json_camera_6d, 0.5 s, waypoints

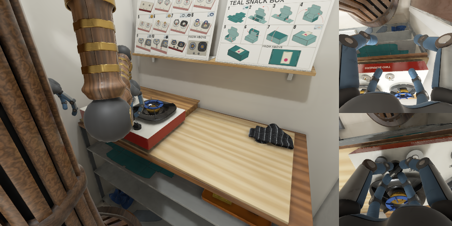R -197 6 850, 1 88 47, -6 -47 88, 22, tips 0 -20 179, 27 0 179, 0 22 180, -27 0 178. L -526 7 808, 10 82 56, -99 14 -4, 120, tips 0 70 179, 69 0 179, 0 -69 179, -69 0 179. Base. Camera 1362, -1 -88 -47
{"right": {"position": [-0.197, 0.006, 0.850], "rotation": [-0.998, 0.038, -0.044, -0.057, -0.470, 0.881], "gripper": 0.022, "thumb": [0.000, -0.020, 0.179], "index": [0.027, 0.000, 0.179], "middle": [0.000, 0.022, 0.180], "ring": [-0.027, 0.000, 0.178]}, "left": {"position": [-0.526, 0.007, 0.808], "rotation": [0.113, 0.551, -0.827, -0.989, 0.144, -0.040], "gripper": 0.120, "thumb": [0.000, 0.070, 0.179], "index": [0.069, 0.000, 0.179], "middle": [0.000, -0.069, 0.179], "ring": [-0.069, 0.000, 0.179]}, "base": [0.000, 0.000, 0.000]}

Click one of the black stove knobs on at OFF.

{"right": {"position": [-0.286, -0.020, 0.900], "rotation": [-0.824, 0.273, -0.497, -0.567, -0.386, 0.728], "gripper": 0.008, "thumb": [0.000, -0.006, 0.171], "index": [0.006, 0.000, 0.167], "middle": [0.000, -0.004, 0.165], "ring": [-0.006, 0.000, 0.167]}, "left": {"position": [-0.526, 0.007, 0.809], "rotation": [0.113, 0.551, -0.827, -0.989, 0.143, -0.040], "gripper": 0.120, "thumb": [0.000, 0.070, 0.179], "index": [0.069, 0.000, 0.179], "middle": [0.000, -0.070, 0.179], "ring": [-0.070, 0.000, 0.179]}, "base": [0.000, 0.000, 0.000]}
